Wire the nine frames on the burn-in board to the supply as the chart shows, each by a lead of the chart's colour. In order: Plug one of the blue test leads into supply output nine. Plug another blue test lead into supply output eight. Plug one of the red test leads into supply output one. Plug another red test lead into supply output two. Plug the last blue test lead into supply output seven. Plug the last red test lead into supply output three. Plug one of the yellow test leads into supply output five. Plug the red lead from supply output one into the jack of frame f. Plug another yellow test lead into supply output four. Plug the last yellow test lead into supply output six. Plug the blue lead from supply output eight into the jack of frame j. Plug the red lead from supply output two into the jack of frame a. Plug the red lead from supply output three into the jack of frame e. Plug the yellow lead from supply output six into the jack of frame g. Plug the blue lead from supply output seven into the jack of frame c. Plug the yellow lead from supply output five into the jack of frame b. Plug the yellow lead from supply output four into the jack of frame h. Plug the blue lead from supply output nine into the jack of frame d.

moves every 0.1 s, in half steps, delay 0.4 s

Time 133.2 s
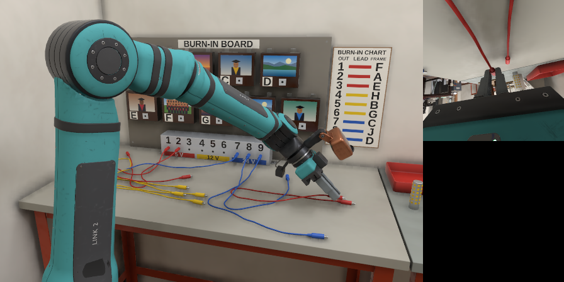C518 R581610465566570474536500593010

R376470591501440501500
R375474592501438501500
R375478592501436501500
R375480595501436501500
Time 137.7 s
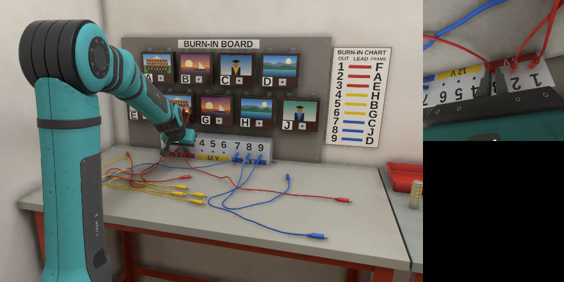C518 R477612563521571567405500530010

R500498497
R500498494
hold
hold
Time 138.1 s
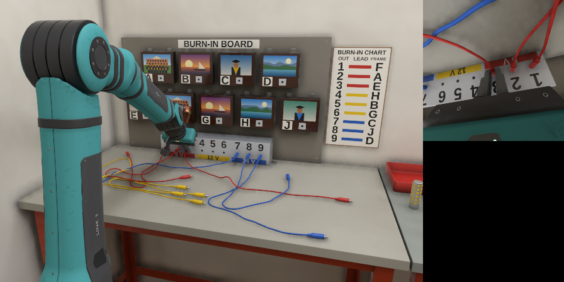C518 R477612563521572567405500530010

hold
R500498497500500500513
hold
hold
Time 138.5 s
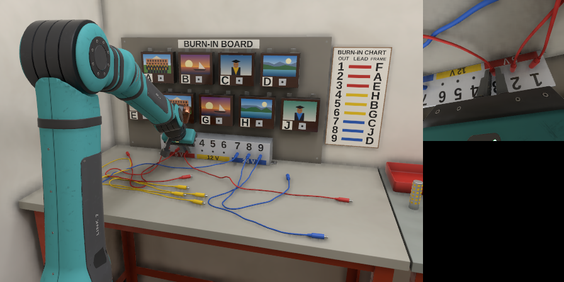C518 R477612563521570568405500530010

R500496497
R499490493
R497478486
R492458474500494500500
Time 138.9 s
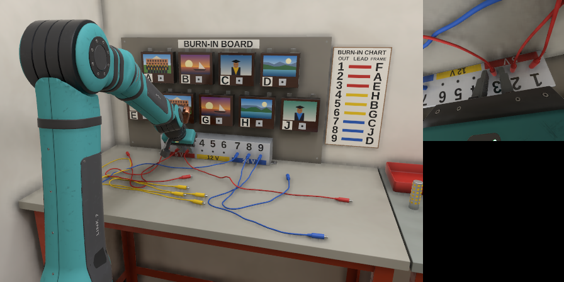C518 R477612563521570568405500530023

R483440463500486500500
R479432456500476500500
R478436457499468501500
R478444460499462501500
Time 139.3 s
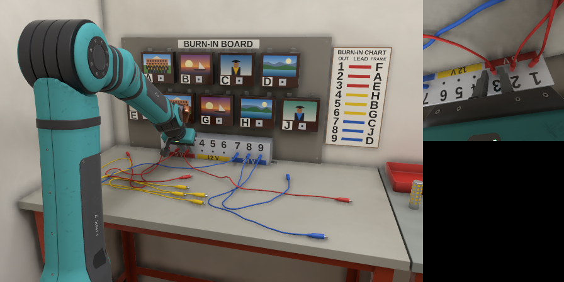C518 R477610562521570568405500530023

R475450463499454501500
R468452461497448500500
R464450457497440500500
R455448454497434500500
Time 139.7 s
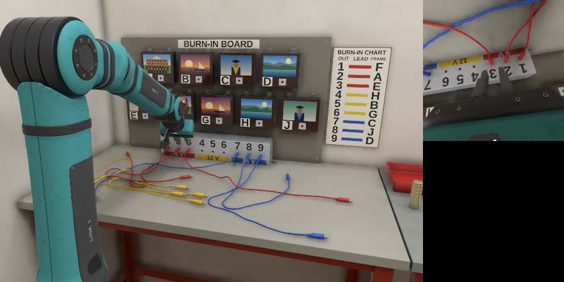C518 R474601556513571570402500518023

R452452451497432500500
R447458451496430499500
R444464448496432499500
R441470448494432497500
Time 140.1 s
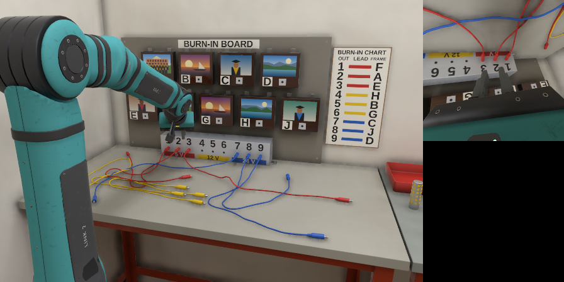C518 R469594549493572569401501490023

R438476448494432497500
R435484448494432497500
R434488450494430497500
R434492450494430497500
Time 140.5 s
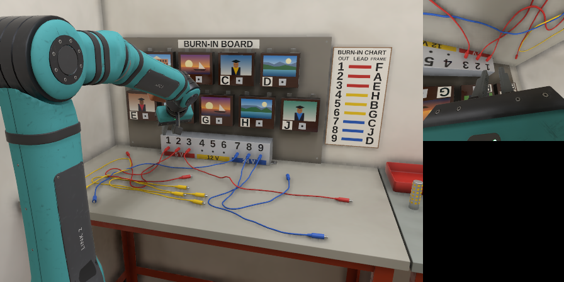C518 R461587542470573561411501455023

R431496450494430497500
R431502450497432497500
R431504453497432497500
R433506451499432499500
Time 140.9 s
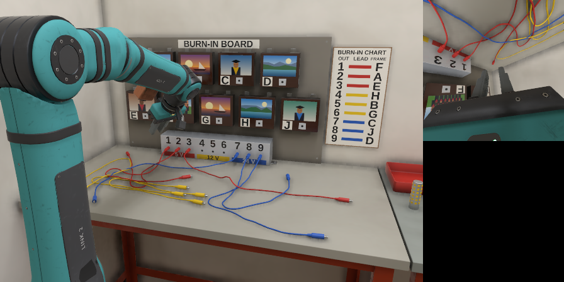C518 R451585535452575545433501425023

R434506453497432500500
R433506451497432500500
R433504451497432500500
R433504451499430499500
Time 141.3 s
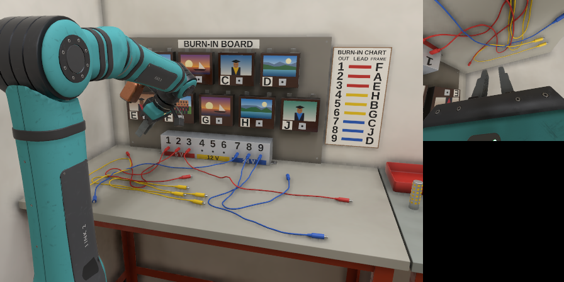C518 R440585527440577524465501406023

R434502453497430500500
R435502451497430500500
R435500451497432500500
R437502450499432501500
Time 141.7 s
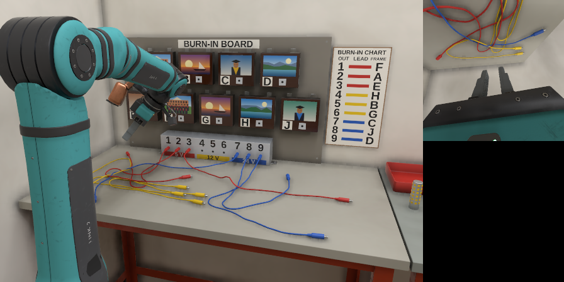C518 R429586520436577500501501400023

R437502450499432501500
R438504448499432501500
R440506450497432500500
R443514450499432499500
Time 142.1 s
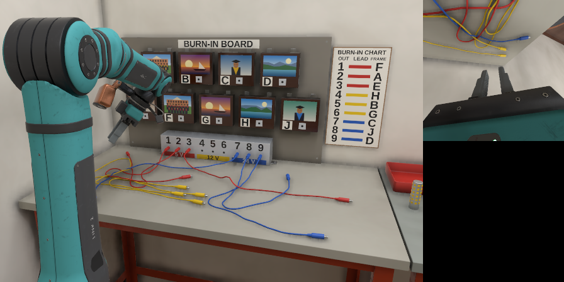C518 R419586513440577477537501407023

R448526453499432499500
R455544454500434500500
R465562459500436500500
R475574466500444500500
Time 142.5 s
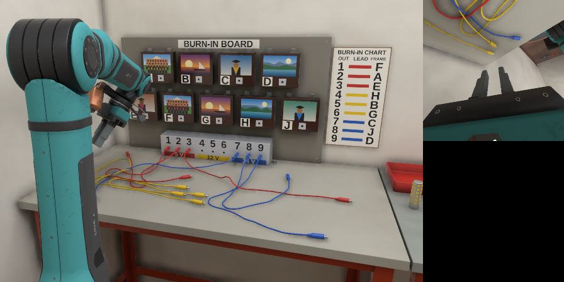C518 R409587505453577456569501427023

R485576473497458500500
R492568483497474500500
R497552489
R500534494
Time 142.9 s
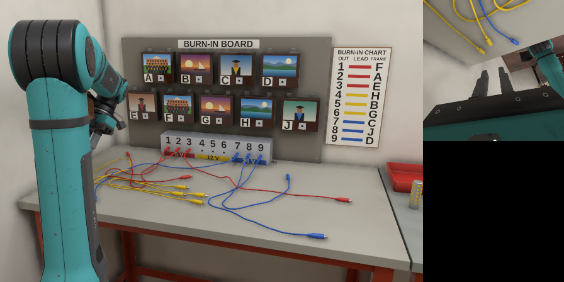C518 R402594499472577442590500456023

R501518496
R501508499
hold
hold
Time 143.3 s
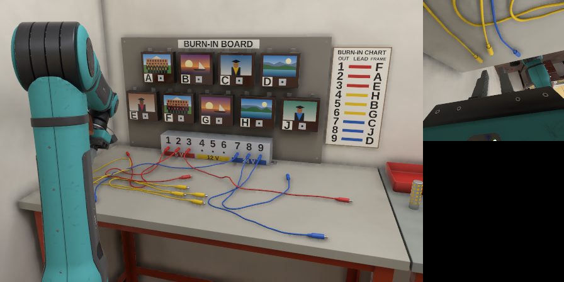C518 R400605496481576438595500470023

hold
hold
hold
hold
R503498497
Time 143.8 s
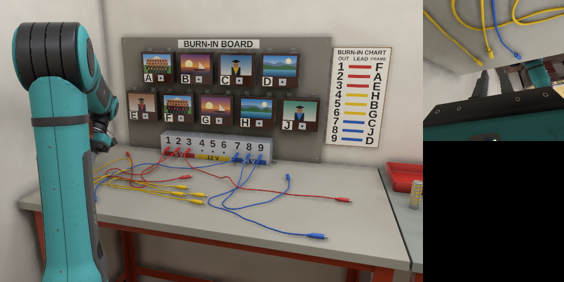C518 R400607496481576438595500470023

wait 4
R500508497
R500520497499500501500
R499540496
R500556494499498501500
R500558494
R501548496
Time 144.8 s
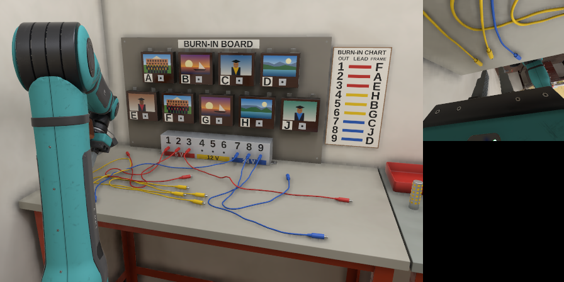C518 R400607496481576438595500470023

R500530497500500500500
R501516499
R501506499
R501502499
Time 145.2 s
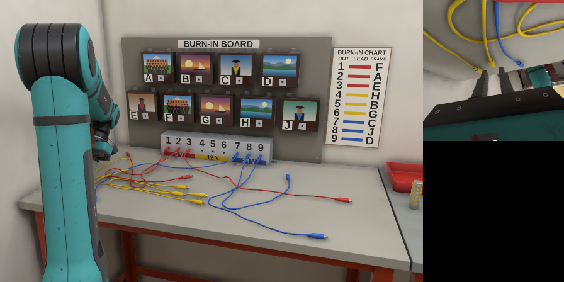C518 R400615496481575437596500471023

hold
R500500497500500500476
hold
hold
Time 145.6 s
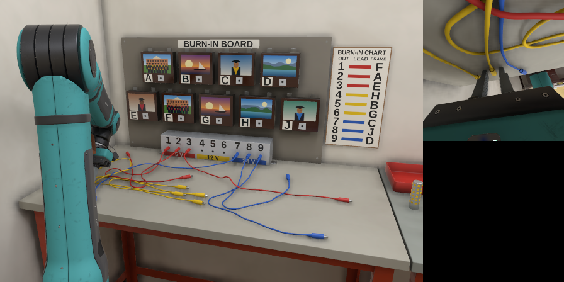C518 R400619496481575437596500471023

hold
hold
hold
R503484497
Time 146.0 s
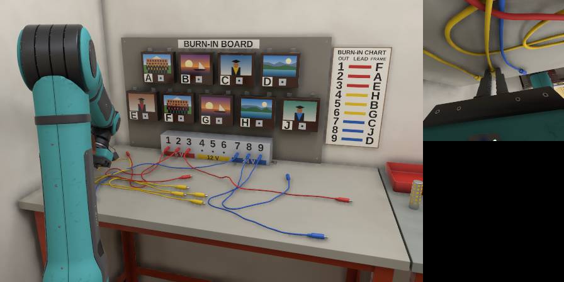C518 R400619496481575437596500471010

R504464499500502500500
R514432503500514500500
R524408510500528500500
R535404516500546500500
R544414522501558499500
R552432525501564499500
R558446527501568499500
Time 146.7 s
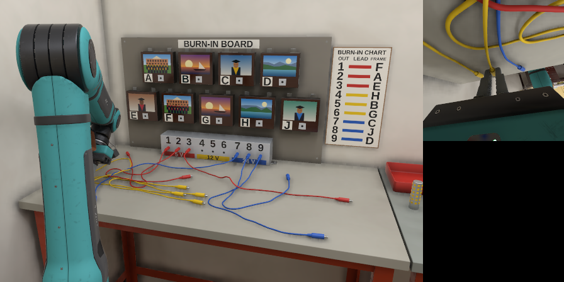C518 R401615496480575437595500469010

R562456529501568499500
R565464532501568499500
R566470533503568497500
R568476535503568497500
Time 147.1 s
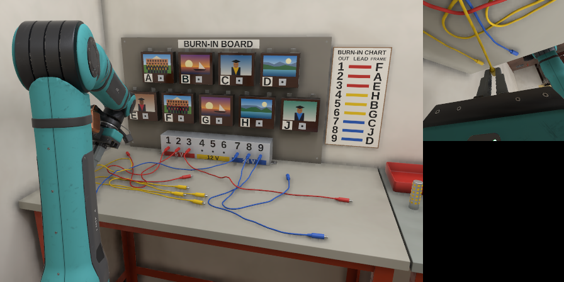C518 R407602499464575445583500445010

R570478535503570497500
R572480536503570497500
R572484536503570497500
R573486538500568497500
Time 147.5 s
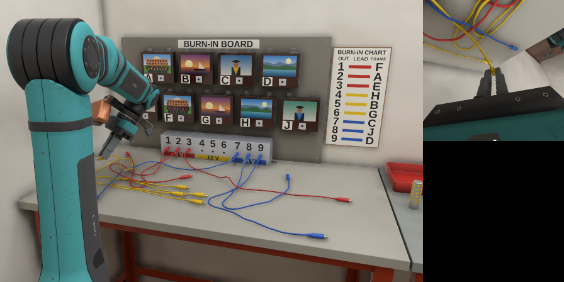C518 R417596504447576462557499418010

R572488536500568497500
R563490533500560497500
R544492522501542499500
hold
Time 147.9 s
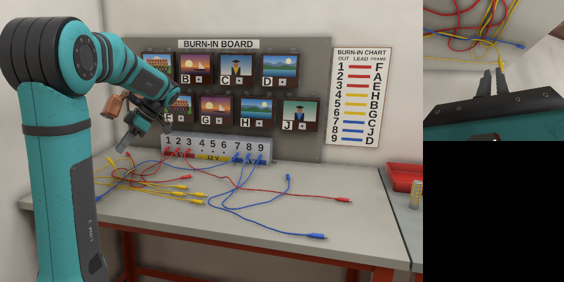C518 R428593510438577485523499403006

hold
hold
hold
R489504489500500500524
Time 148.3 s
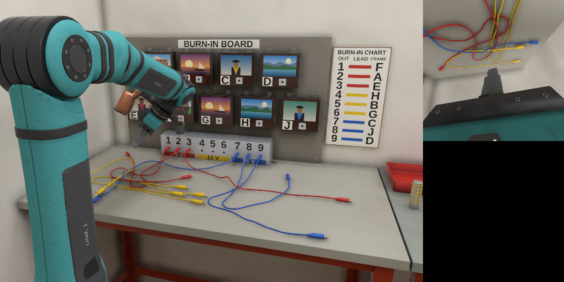C518 R438591516437578506489499401000

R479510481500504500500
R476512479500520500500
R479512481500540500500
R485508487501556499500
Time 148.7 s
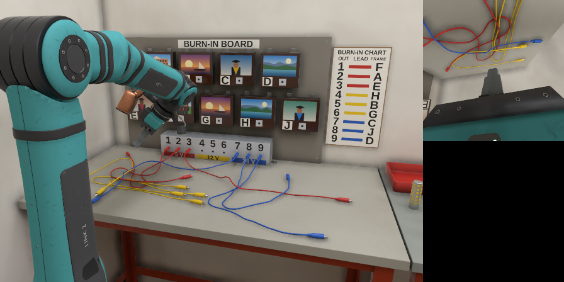C518 R439591516437578508486499401000

R489506491500564497500
R492504494499568496500
R493504496497568494500
R493504496497570494500
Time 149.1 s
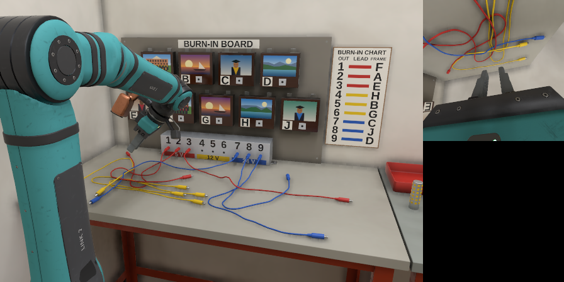C518 R436593514439578516474499403024

R494502494496570493500
R494502494496570493500
R494504494493568493500
R493504496493568493500
